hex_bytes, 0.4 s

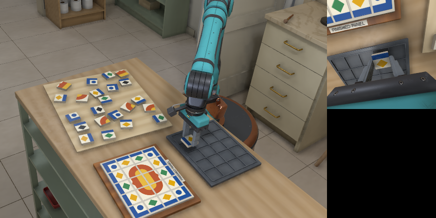R 175 906 1051, 0 100 0, -54 0 84, 44. Camera 1824, 5 60 80, 100 -9 0

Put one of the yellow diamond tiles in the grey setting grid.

80781F8BE800800801ADC
